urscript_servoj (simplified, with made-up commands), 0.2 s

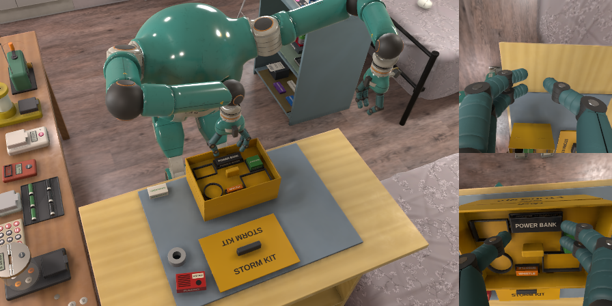R joints 141 45 -93 121 108 -72 11, 363 2 849, 0 -1 -100, 0 100 -1, 65, tips 0 -41 146, 12 41 147, -12 40 147. L joints 119 115 -78 110 -72 95 23, 416 455 927, 0 1 -100, 100 0 0, 19, tips 0 19 145, 12 -18 146, -12 -17 147. Torso joints 335. Base. Camera 1184 -361 1893, -59 26 -76, 37 93 3
right: servoj([2.4683, 0.7865, -1.6319, 2.1072, 1.8786, -1.2521, 0.1836])
right: rq_move(124)
right: set_thumb([0.000, -0.041, 0.146])
right: set_index([0.012, 0.041, 0.147])
right: set_middle([-0.012, 0.040, 0.147])
left: servoj([2.0800, 2.0022, -1.3599, 1.9118, -1.2626, 1.6666, 0.3979])
left: rq_move(216)
left: set_thumb([0.000, 0.019, 0.145])
left: set_index([0.012, -0.018, 0.146])
left: set_middle([-0.012, -0.017, 0.147])
set_torso([0.335])
set_base([0.000, 0.000, 0.0000])

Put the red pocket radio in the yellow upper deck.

right: servoj([2.4683, 0.7902, -1.6307, 2.1056, 1.8809, -1.2551, 0.1788])
right: rq_move(112)
right: set_thumb([0.000, -0.046, 0.146])
right: set_index([0.012, 0.045, 0.147])
right: set_middle([-0.012, 0.044, 0.147])
left: rq_move(215)
left: set_middle([-0.012, -0.018, 0.147])
